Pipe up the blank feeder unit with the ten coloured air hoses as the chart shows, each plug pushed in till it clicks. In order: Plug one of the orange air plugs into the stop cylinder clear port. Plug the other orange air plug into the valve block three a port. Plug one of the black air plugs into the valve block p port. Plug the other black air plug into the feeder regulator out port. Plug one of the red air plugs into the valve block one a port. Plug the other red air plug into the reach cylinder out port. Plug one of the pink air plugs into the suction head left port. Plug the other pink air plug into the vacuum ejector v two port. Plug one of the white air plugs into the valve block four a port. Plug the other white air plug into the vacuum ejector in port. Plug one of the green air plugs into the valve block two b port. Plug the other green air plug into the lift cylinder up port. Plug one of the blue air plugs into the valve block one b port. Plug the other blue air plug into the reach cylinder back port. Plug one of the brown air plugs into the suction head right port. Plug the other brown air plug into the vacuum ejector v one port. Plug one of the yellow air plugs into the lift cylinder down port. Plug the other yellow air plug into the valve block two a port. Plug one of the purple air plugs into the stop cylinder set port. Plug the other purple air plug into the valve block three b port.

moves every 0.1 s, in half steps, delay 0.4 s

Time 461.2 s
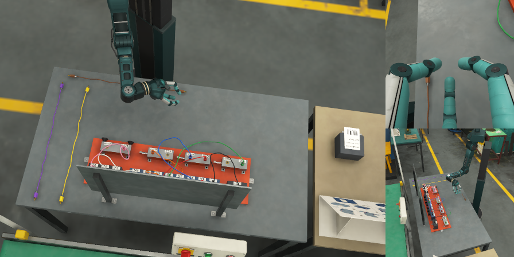C568 R497955474577564498454553428030t500477652i521512652m480512652e436920528

R489516524466490504500
R490516522466488504500
R490514522468486505500
R490516522468484505500
R490516522469482506500
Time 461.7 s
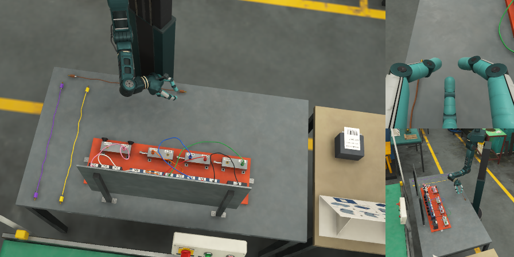C568 R494959480576564488463526411030t500477652i521512652m480512652e435921537

R490516522469480506500
R489518524471478507500
R489520524471478507500
R492520523474476506500
R493522521476474505500
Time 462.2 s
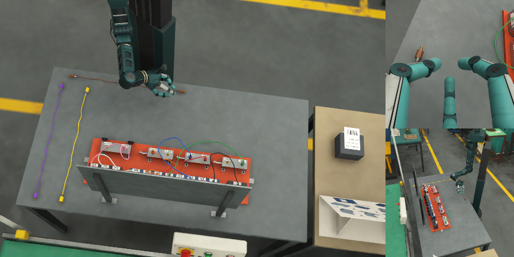C568 R492963486576562480477496403030t500477652i521512652m480512652e434921545

R495526522478472506500
R497528521481470505500
R500530516484472505500
R505530512485476503500
R510528506487484502500
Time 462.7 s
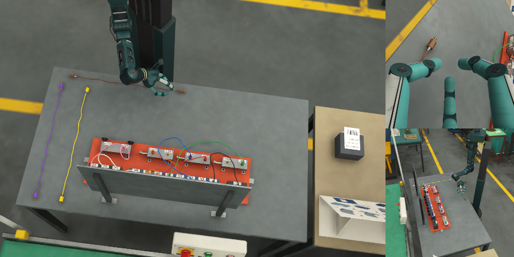C568 R489969492577562483501472404030t500477652i521512652m480512652e433920549

R512524502493492501500
R507514499497498501500
R503506499
hold
hold
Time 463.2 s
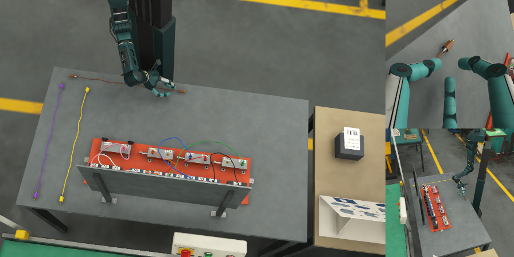C568 R491977495578561490519461410030t500477652i521512652m480512652e433920547

R519498504
R539498508
R549504511
R549510511500498500500
R540514506
R527518501
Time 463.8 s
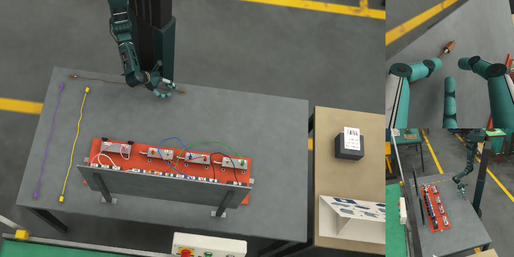C568 R494977496578562490519461410030t500477652i521512652m480512652e433920547

R513518501
R507514499
hold
hold
R500502500t500501501i498499500m502499500
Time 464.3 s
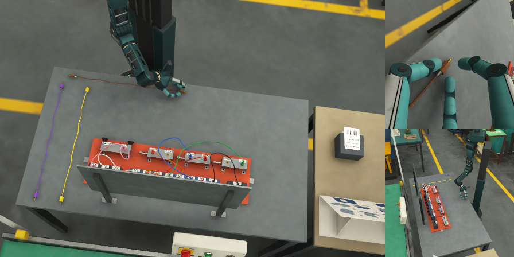C568 R504980497578562490520461410030t500477652i521512652m480512652e433921544

Rt500504501i496498500m504498500
Ri496498500
Rt500505500i496497500m504498500
Rt500505500i496497500m504498500
Rt500505500i496497500m504498500
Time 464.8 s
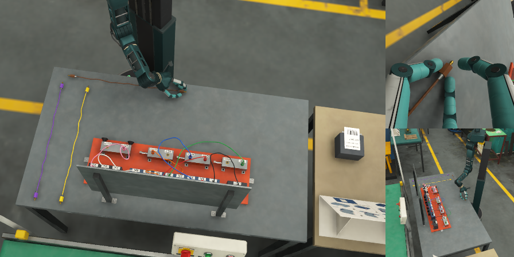C568 R505982497578562490520461410028t500479652i520511652m481511652e434921543

Rt500500499i495497500m501500500
Rt500499499i495497500
Rt500502499i497498500m502499499
Rt500512495i489494493m513492493
Rt500521489i480488484m524486484
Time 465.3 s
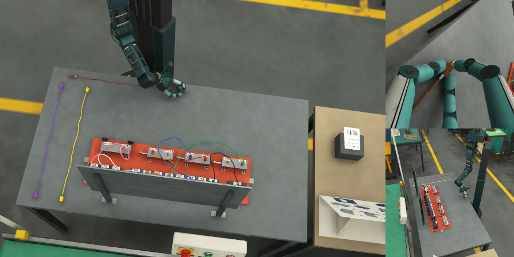C568 R505982497578562490520461410016t500485653i514508653m485509653e434921543

Rt500525485i474485477m531482476
Rt500522487i481489484m528484479
Ri484491486
hold
Rm528484478
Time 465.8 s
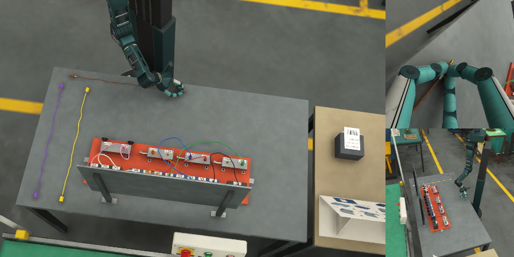C568 R505982497578562490520461410000t500489650i501500646m488507651e434921543

hold
R500498500
R497484496
R491464491
R484442484498498503500
R479426477493496508500
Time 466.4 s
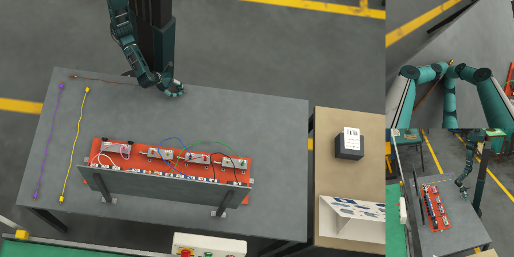C568 R505982497578562490520461410000t500489651i500500646m489506651e434921543

R475422470485500510500
R474424469475504511500
R471428470467506509500
R471432470464506507500
R466440467462506506500
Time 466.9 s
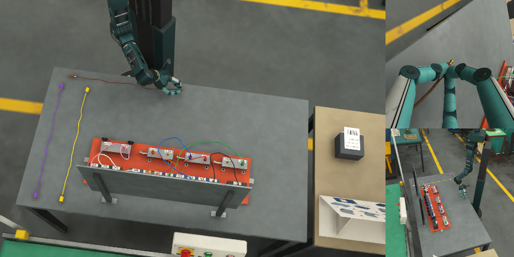C568 R501968493576565489523458412000t500489651i500500646m489506651e433921544

R461448467461504508500
R455456466464502512500
R452464467464500515500
R451472468466498520500
R450478470469496524500
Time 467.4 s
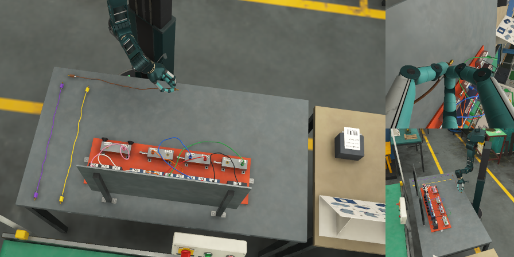C568 R494952485570564468523438425000t500489651i500500646m489506651e431920549

R452482471472496526500
R452486471473496528500
R453490474475496532500
R452492476479494534500
R455492475483494534500
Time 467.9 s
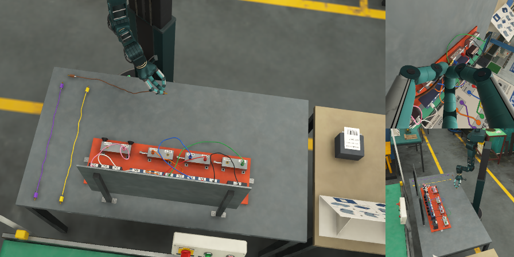C568 R480943476561561449535422449000t500489651i500500646m489506651e430920553

R455494475485494535500
R455496475489494537500
R455496475490494538500t500521488m528483477
R454496472495496538500
R454498472496496539500
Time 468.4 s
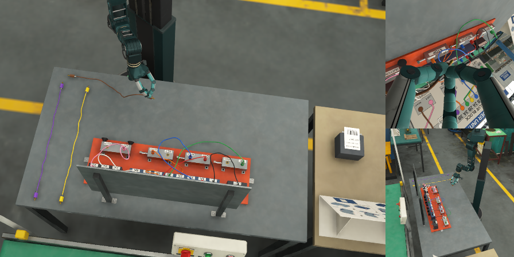C568 R467940469546564439560427468000t500489651i500500646m489506651e430920553

R453498469499496538500
R452500467504496539500
R451500461506498538500
R450502458511500538500
R450504454515500536500
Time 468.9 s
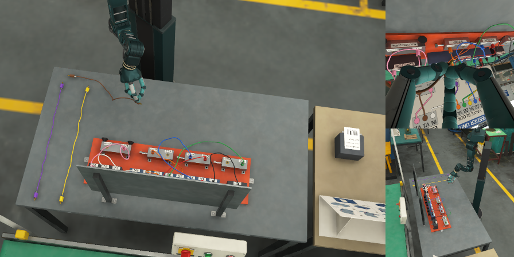C568 R454939461526572436583450477000t500489651i500500646m489506651e432920547

R450506449517502535500
R451510443517504535500
R452514434514502533500
R451522427503496531500
R451532423490488531500
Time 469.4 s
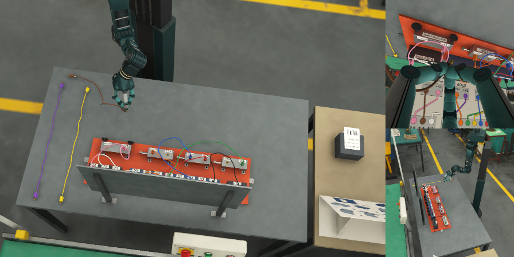C568 R439940450498583444596486476000t500489651i500500646m489506651e438920531

R456550423483484530500
R465566430483486527500
R480576450488490518500
R494578469492494510500
R500564484
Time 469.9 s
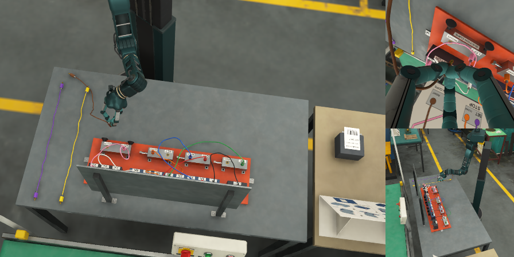C568 R425946431475581447597516480000t500489651i500500646m489506651e440918520

R501546494
R501524498
hold
hold
hold
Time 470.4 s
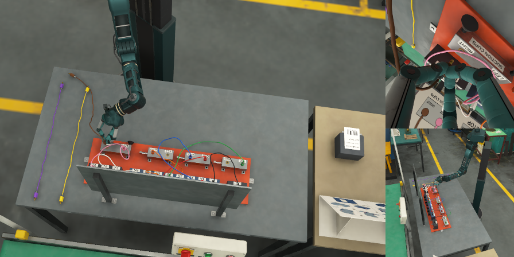C568 R421964420470574440595526484000t500489651i500500646m489506651e440917516

hold
R498506508500502500500
R495510513501502503500
R496514511
R497514505
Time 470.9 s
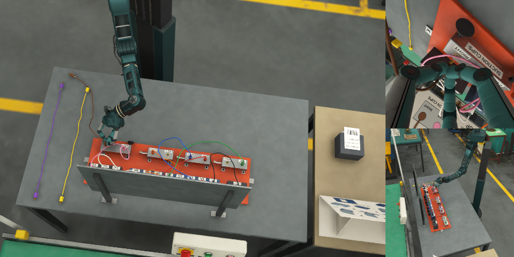C568 R421966420470574439595526484000t500489651i500500646m489506651e440917516

R501508498
R507504492
R511500488t500520488i484491486m528483476
R513498484
R514498483
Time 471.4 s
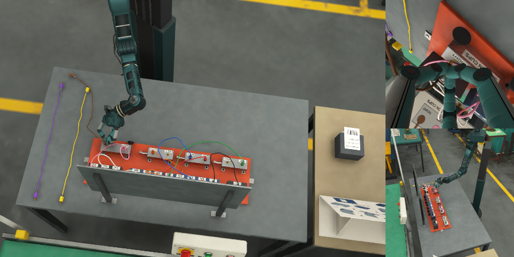C568 R420969422468574440595527483000t500489651i500500646m489506651e440917517

R514500483t500518490i486492489m526484479
R512500482t500513494i492495494m521487485
R510500485m521487485
R509500489
R506500494t500514493m521487485
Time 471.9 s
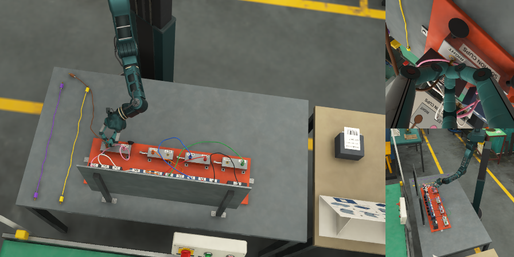C568 R423969419468573440595527483000t500489651i500500646m489506651e442915512

R500498500
R497496505
R491494511
R487492516
R486490517
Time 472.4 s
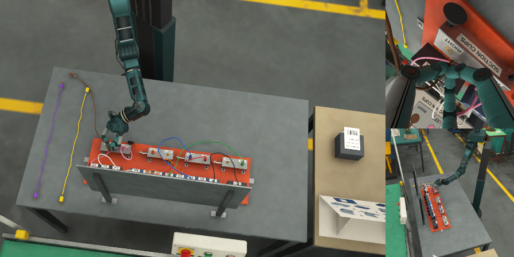C568 R425969416468573440595527483000t500488651i500500646m489507652e443914509

R486490517
R490494513
R494498506m521487484
hold
Rm521487484
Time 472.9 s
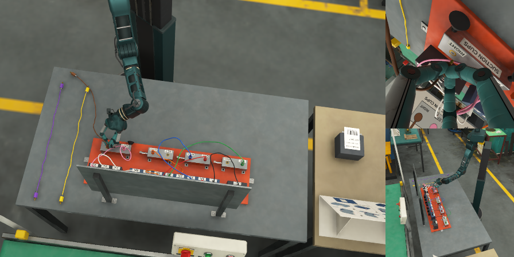C568 R423967419469574440595527484000t500488651i500500646m489507652e441916514

R500498500m521487485
Rt500508496i498499498m514490490
Ri498499499m513491491
Rt500508497m513491491
Rm513490491
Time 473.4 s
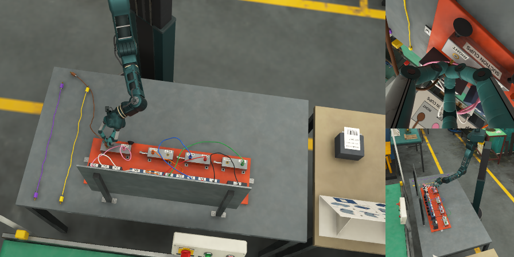C568 R422966420468573440595527483000t500488651i500500646m489507652e441917515

R500502500m513490491
R500508500496502503500m513490491
R501512498493502505500t500509496m513490491
R503512499m513490491
R500510500498500503500m513490491
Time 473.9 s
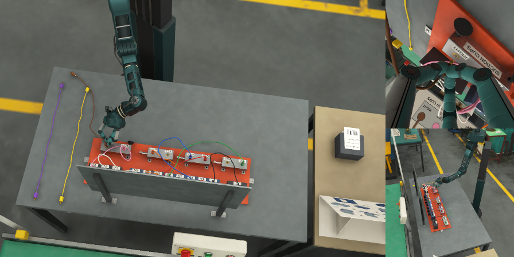C568 R421966420468574440595527483001t500488652i501501647m489507652e441917515

R500508500m513490491
R500508500500500500500m513490491
R500506500m513490491
R499508502t500510495i496498497m515489490
Rt500512493i493496494m518488487
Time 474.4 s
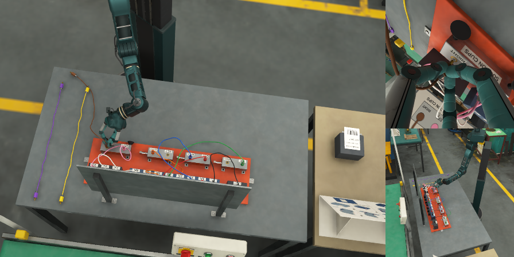C568 R422969420465570438594530482001t500488652i501501647m489507652e442916514

Rt500515492i490494492m520486485
Rt500517490i488493490m523484482
Rt500519489i486492488m526483479
Rt501521487i484491486m528482476
Rm528482476
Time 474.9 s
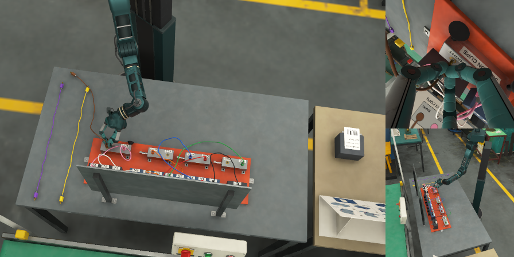C568 R422969420466570437594529481000t500488651i501500646m489507651e442916514

Rt501522487i484491486m528481476
Rm528481476
R497500501m528481476
R497496501m528481476
R498494499t501519490i486492489m526483479
Rt501514493i491495494m521485485
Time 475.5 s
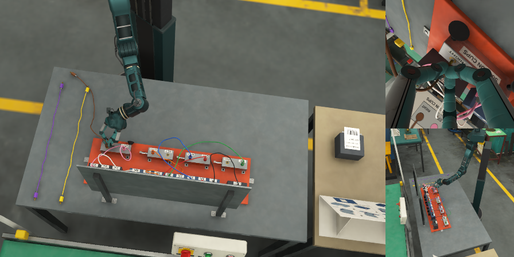C568 R422969420466570437594529481000t500489651i500500646m489506651e442916514

Rm521485485
Rt501515492i491495493m521485484
Rm521485484
R500498500505502498500m521485484
R502498501511504497500t501515492m521485484
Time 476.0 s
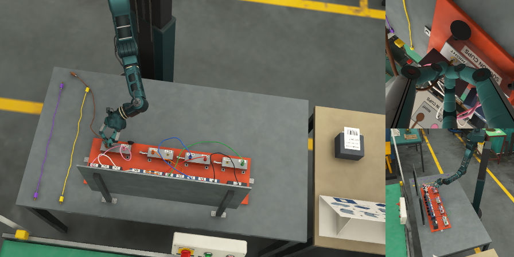C568 R422969420466570438594529482000t500488652i500500646m489506652e442916514

R503498499511504497500t501515492m521485484
R501498498508504498500t501515492m521485484
R500498500504502500500t501515492m521485484
R499502502t501515492m521485484
R499504502t501515492m521485484
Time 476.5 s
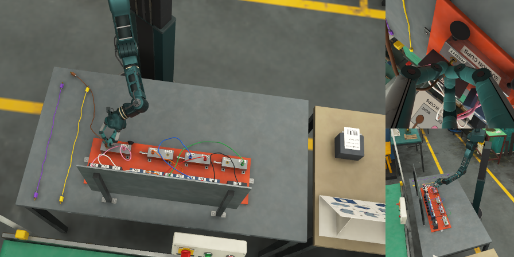C568 R422969420466574442594529481000t500488652i500500646m489506652e442916512

R498506499t501515492m521485484
R500506500t501515492m521485484
R500506500t501515492m521485484
R500504500t501515492m521485484
Rt501516491i490494491m522484482
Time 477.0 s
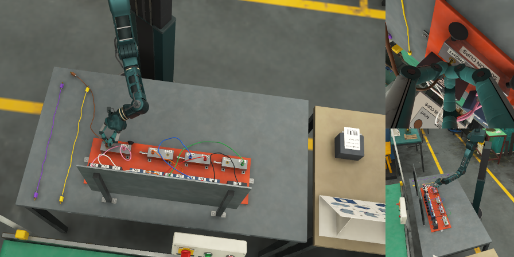C568 R422969420465575444594529481000t500488652i500500646m489506652e442915511

Rt501519490i487493489m525483480
Rt501521488i485491487m527481477
Rt501522487i484491485m528481475
Rt501522487m528481475
Rt501522487m528480475
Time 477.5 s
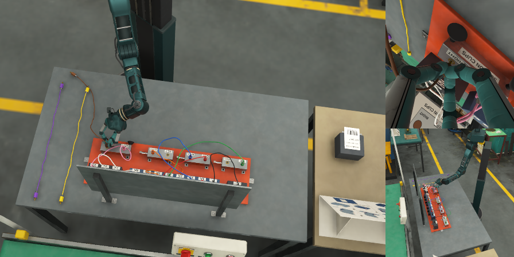C568 R422970420465575444594529481000t500488652i500500646m489506652e443915511

R500506500t501522487m528480475
R500510500t501522487m528480475
R498512499t501522487m528480475
R498514499t501522487m528480475
Rt501522487i484491486m528480475
Rt501522487m528480475
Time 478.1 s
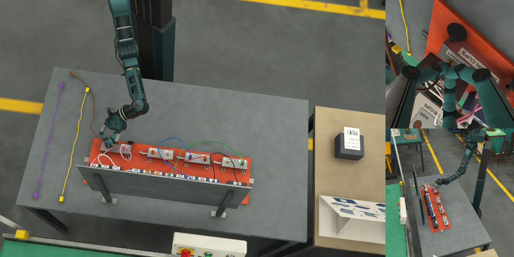C568 R422970420465575444594529481000t500489652i500500646m489506652e443915511

R499504502t501522487m528480475
R499502502t501522487m528480475
Rt501522487m528480475
Rm528480475
Rm528480475
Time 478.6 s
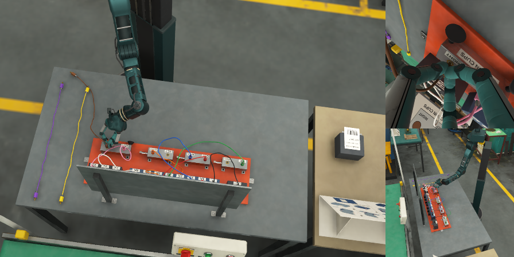C568 R422971420465575444594529481000t500489652i499500646m489506652e443915511

Rm528480475
Rt501517491i488493490m522484482
Rt500506497i496497497m508494495
Rt500499500i501500500m499500500
Rt500499500i501501500m499501500
Rt500498500i502501500m498501500
Rt500498500i502501500m498501500
Rt500494500i508505502m495503500
